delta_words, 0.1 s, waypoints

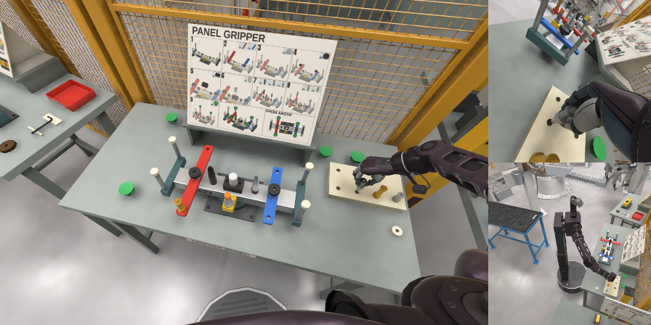R 371 619 355, 1 100 0, -91 1 41, 8, tips 12 28 104, 21 50 106, 5 48 105, -9 34 53, -18 33 47. Base. Head -8 55. Camera 691, 0 82 57, 100 0 0

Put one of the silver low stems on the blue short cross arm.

R left 22 up 50 away 19 tipaway 0 close 8t502511496i498491497m500494497r500500498l500501498 B500499500 E501500
